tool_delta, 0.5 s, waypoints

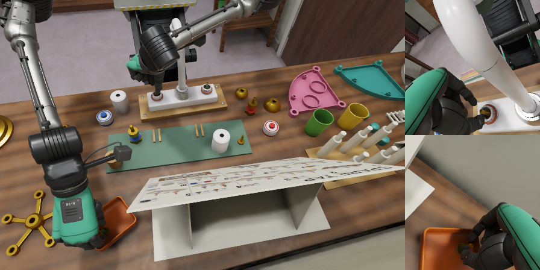R -194 537 92, -1 100 0, 19 0 -98, 7, tips 15 31 124, 15 63 126, 6 43 74, -10 40 66, -21 40 59. L -112 473 463, 0 100 0, 56 0 -83, 7, tips 16 -31 125, 15 -63 126, 7 -43 73, -10 -41 63, -22 -40 57. Base. Camera 1335, 4 84 54, 100 -5 0

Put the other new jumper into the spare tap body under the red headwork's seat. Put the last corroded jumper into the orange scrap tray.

R504491463500500488500t500500500i500500500m500500500r500500499l500500500 L529548469501500454499t500500500i500501500m500500501r500501502l501501502 B500500500
